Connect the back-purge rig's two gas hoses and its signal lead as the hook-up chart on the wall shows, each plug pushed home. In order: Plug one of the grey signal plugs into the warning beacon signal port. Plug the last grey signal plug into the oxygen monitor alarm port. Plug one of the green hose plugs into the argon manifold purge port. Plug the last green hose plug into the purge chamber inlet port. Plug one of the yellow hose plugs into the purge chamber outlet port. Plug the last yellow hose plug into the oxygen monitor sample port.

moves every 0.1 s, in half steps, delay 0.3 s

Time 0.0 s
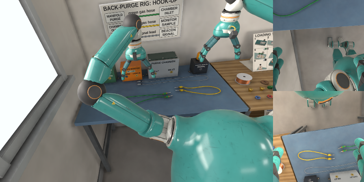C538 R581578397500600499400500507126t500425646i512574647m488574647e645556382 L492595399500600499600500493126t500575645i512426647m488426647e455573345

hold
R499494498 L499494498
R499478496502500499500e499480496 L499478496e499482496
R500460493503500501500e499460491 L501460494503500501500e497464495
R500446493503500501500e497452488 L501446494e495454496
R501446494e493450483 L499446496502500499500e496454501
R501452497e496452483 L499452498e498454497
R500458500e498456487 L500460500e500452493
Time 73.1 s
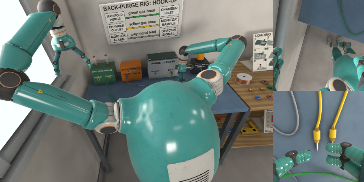C538 R563666479491598485498485401023t500480629i512520631m488520631e626586444 L418575397501600500595500531126t500575645i512426647m488426647e406550331

R504514499500502500500
R509530496498504501500
R515544494498506501500
R517552493
R513546494500504500500
R506534498503502501500
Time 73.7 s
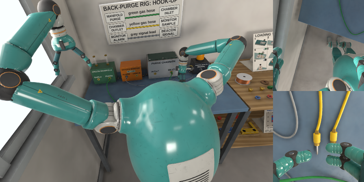C538 R564670478491598484497484401023t500480629i512520631m488520631e626587444 L418575397501600500595500531126t500575645i512426647m488426647e406550331

R502522506504500499500
R502514513507500500500
R500506517514502500500
R501506516518502498500
R501506512516502499500i500500499
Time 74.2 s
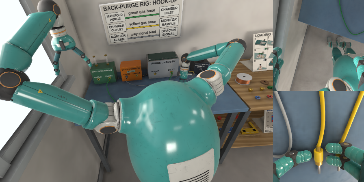C538 R567680478490598486495485401023t500480629i512520631m488520631e627591445 L418575397501600500595500531126t500575645i512426647m488426647e406550331

R501504509514502500500
R501504504509500499500
R501502502i500500501
Rt500499500
hold
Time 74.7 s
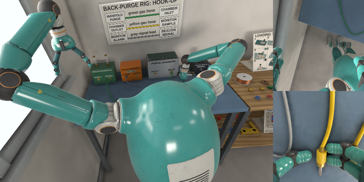C538 R567681482491600499493498400022t500480629i512519630m488520631e628591443 L418575397501600500595500531126t500575645i512426647m488426647e406550331

Ri500500502m500499500
Rt500504500i500497501m500495499
Rt500505500i500496501
Ri500496501m500495500
R501500502t500503500i500496501m500495500
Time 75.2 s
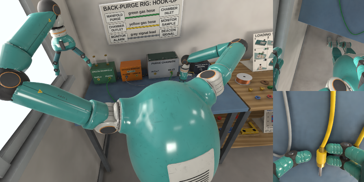C538 R567681482491600500493500400023t500480629i512519630m488520631e628591443 L418575397501600500595500531126t500575645i512426647m488426647e406550331

Rt500503500i500496501m500495500
Rt500498500i500496501m500498500
R500502500t500499499i500499500
Rt500507495i500494497m500493496
Rt500515491i500489494m500488493
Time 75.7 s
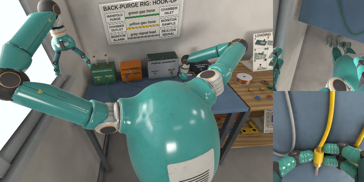C538 R567681482491600500493500400012t500484630i512514630m488513631e628591443 L418575397501600500595500531126t500575645i512426647m488426647e406550331

Rt500519488i500486492m500484491
Ri500486492
R500498500
R500494500t500517489e499488498
R500486500m500484491e501490497
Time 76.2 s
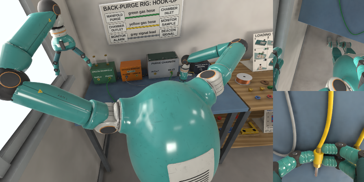C538 R567682482491600500493500400009t500486628i512511629m488512630e628591443 L418575397501600500595500531126t500575645i512426647m488426647e406550331

R498476501i500486492e504492495
R500468500e506488491
R501454502
R500450500
R501456497
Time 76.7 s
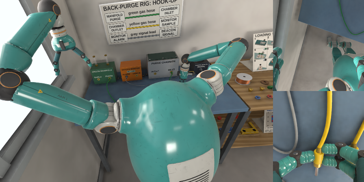C538 R567680482491600500493500400008t500487628i512511629m488512630e629589443 L418575397501600499595500531126t500575645i512426647m488426647e406550332

R498462501
R500476500
R500488500
hold
hold
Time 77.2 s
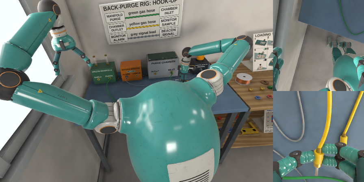C538 R567667482491600500493500400008t500487628i512511629m488512630e630585439 L418575397501600500595500531126t500575645i512426647m488426647e406550331

hold
R489500502500508500500
R479502505501518502500
R461502510501530502500
R446502513501542502500
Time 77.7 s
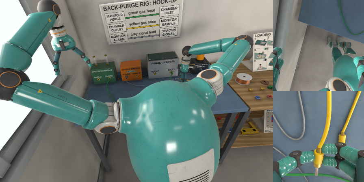C538 R567665482491600500493500400008t500487628i512511629m488512630e630585439 L418575397501600500595500531126t500575645i512426647m488426647e406550331

R435502515502552503500e460500537
R431502515502558503500e454498539
R429502517502558503500e449502539
R426500516502558503500e444500538
R428502515504558502500e438500537
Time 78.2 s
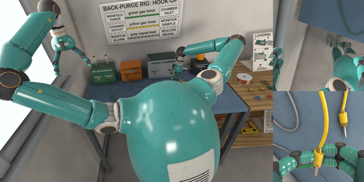C538 R556666485490599504462500408008t500487628i512511629m488512630e623585446 L418575397501600500595500531126t500575645i512426647m488426647e406550331

R428502515504558502500e433500536
R429502517504558502500
R431504515504558502500
R439504520504552502500
R449510525502542503500
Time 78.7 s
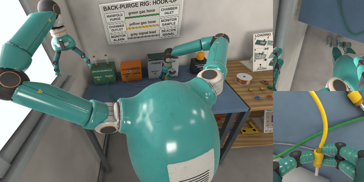C538 R536666489493599511419501441008t500487628i512511629m488512630e607586457 L418575397501600500595500531126t500575645i512426647m488426647e406550331

R465516531501528502500
R481520532500514500500
R494516526500506500500
R498512518
hold
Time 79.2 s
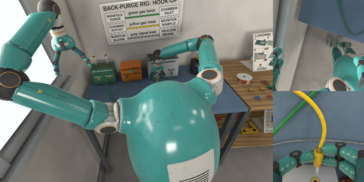C538 R521669495498599515402501480008t500487628i512511629m488512630e591589463 L418575397501600500595500531126t500575645i512426647m488426647e406550331

R501502502
hold
R501500502
hold
hold
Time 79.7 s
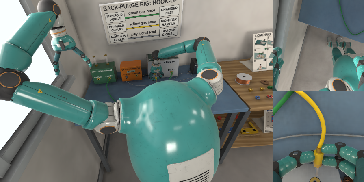C538 R520672499498599515402500482008t500487628i512511629m488512630e588591464 L418575397501600500595500531126t500575645i512426647m488426647e406550331

hold
hold
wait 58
R501500504502500499500
R501500512503500501500e496494501
R500500517503502501500
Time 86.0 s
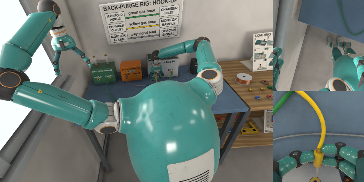C538 R520672500498599515402501482008t500487628i512511629m488512630e588591464 L418575397501600500595500531126t500575645i512426647m488426647e406550331

R499498520503502501500
R499498520
R500500517
R499502513
R500500514
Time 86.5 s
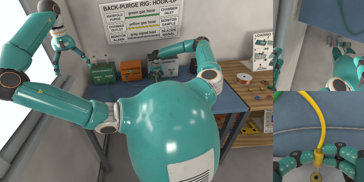C538 R520671504498598517401501483008t500487628i512511629m488512630e587590464 L418575397501600500595500531126t500575645i512426647m488426647e406550331

R500500517
R499500520
R498500523
R501498526
R499500527
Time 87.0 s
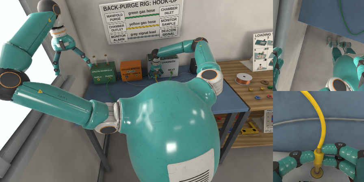C538 R520672508498599517401501483008t500487628i512511629m488512630e585592465 L418575397501600500595500531126t500575645i512426647m488426647e406550331

R500500529
R501500530
R500500524
R500500517
hold
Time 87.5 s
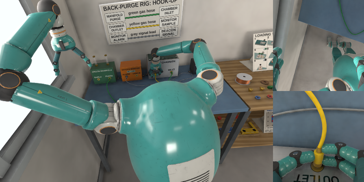C538 R520671513498599517401501483008t500487628i512511629m488512630e583593465 L418575396501600500595500531126t500575645i512426647m488426647e406550331

R501500509
R501500504
R502502499
R499500496
hold
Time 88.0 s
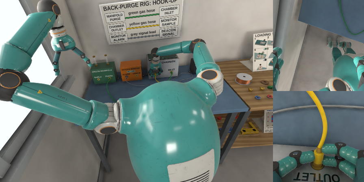C538 R520671513498598517401501483008t500487628i512511629m488512630e583594466 L418575397501600500595500531126t500575645i512426647m488426647e406550331

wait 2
R501502497t500515491i500488493m500486492
Rt500505496i500497497m500496496
R500502500t500494502i500507501m500507500
Rt500490502i500511501m500511500
R499498496t500489502i500512501m500511500
R502494492i500508501m500507501
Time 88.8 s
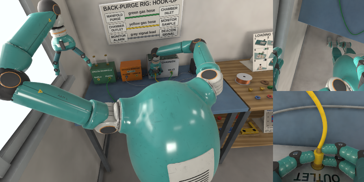C538 R520671513498598517401501483008t500486628i512511629m488512630e583593465 L418575397501600500595500531126t500575645i512426647m488426647e406550331

R502486489t500497500i500503500m500502500
R500482486t500501500
R500480478t500501500i500499500e508478494
R500478471
R501476463
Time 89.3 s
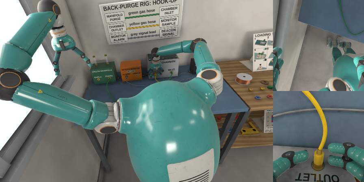C538 R520670511498598517401501483031t500475629i512523630m488523631e584593465 L418575397501600500595500531126t500575645i512426647m488426647e406550331

R501480458
R502484467
R503490479
R500494490
hold
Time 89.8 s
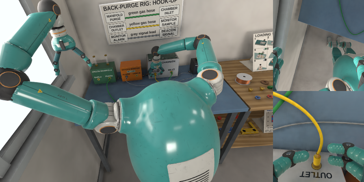C538 R520664503498598518401501483030t500476629i512523630m488523630e588587463 L418575397501600500595500531126t500575645i512426647m488426647e406550331

hold
hold
R498502489498492501500t500501500i500499500m500499500
R496502476498480501500t500506497i500495498m500495498
R495502457498464501500t500501500i500499500m500499500
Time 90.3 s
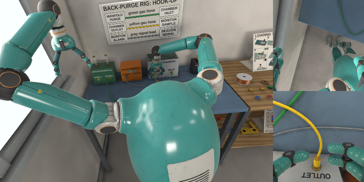C538 R520663500498598517401501483030t500476629i512522630m488523630e589586463 L418575397501600500595500531126t500575645i512426647m488426647e406550331

R491504441497450499500t500506497i500495498m500495498
R490506432496442498500t500500501i500499501m500499501e515494494
R490506427496438498500t500502500i500498500m500498500e511492495
R490506427496436498500t500499502i500501501m500501501
R490506427496436498500t500499501i500501501
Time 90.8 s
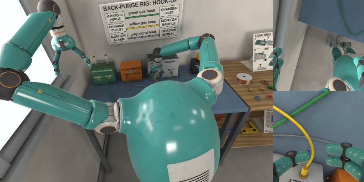C538 R519664489493599514411500454022t500481628i512519629m488519629e593586462 L418575397501600500595500531126t500575645i512426647m488426647e406550331

R490506427498438497500
R488506426498438497500m500500501
R488506426497438495500e488498503
R488506426497438495500e482496505
R489506430498440497500e480500506
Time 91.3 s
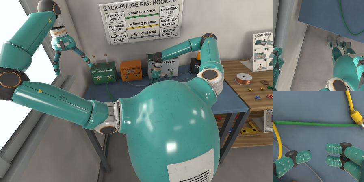C538 R516665469489599507453501412022t500480629i512519631m488519630e595586461 L418575397501600500595500531126t500575645i512426647m488426647e406550331

R490506435498444497500e477502506
R492502452499458498500
R494502470499474498500
R497504485499488498500
R499500496
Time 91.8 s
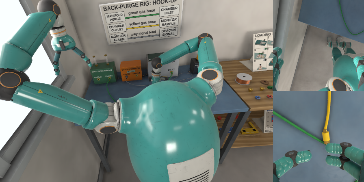C538 R514667451491600499503500400022t500480629i512519631m488519631e590586463 L418575397501600500595500531126t500575645i512426647m488426647e406550331

hold
hold
R507512500
R516524502500498500500
R526538502
R530548501
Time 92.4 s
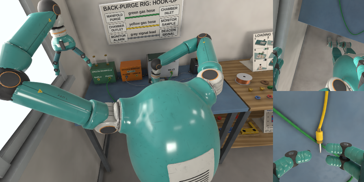C538 R513667447492600498515499401022t500480629i512519631m488519631e588586463 L418575397501600500595500531126t500575645i512426647m488426647e406550331

R524546500
R512536499503498501500
R502524499
R494516499500500500500
R487510499
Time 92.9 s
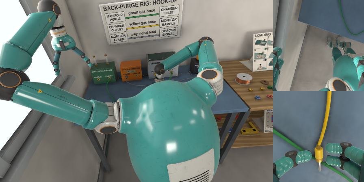C538 R519677447491600498516499401022t500480629i512519631m488519631e593592463 L418575397501600500595500531126t500575645i512426647m488426647e406550331

R486506497
R489504498
R494504499
hold
hold
